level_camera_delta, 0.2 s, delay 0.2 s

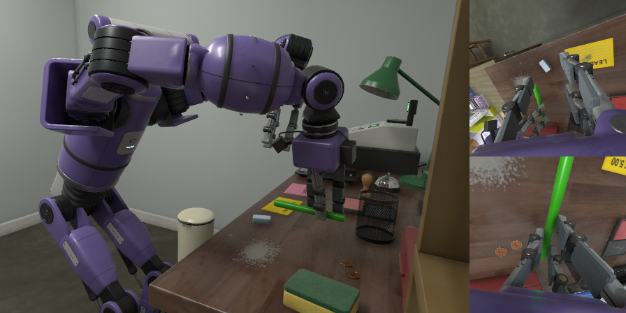R 189 222 612, 18 96 21, 54 -28 79, 13. L 104 112 812, -23 94 -27, 53 35 77, 50. Camera 306, 1 20 98, 100 -4 0

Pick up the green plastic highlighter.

R485481521526510482487 L523546425479509512498
